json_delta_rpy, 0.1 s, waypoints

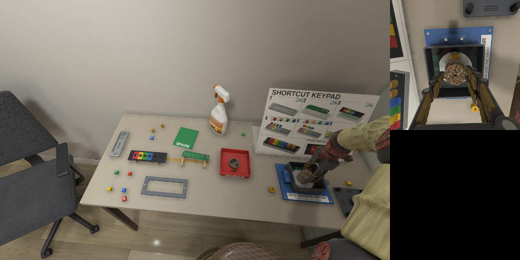R 551 -251 79, 1 0 -100, -99 -13 -1, 54. Base. Camera 53 205 878, 62 14 -77, 22 -98 0

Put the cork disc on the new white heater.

{"arm": {"position": {"x": 0.6, "y": -0.1, "z": -9.3}, "rotation": {"roll": -0.1, "pitch": 0.0, "yaw": 0.0}, "grip": 0.37}, "base": {"forward": -0.2, "left": 0.0, "turn_left": 0.0}}
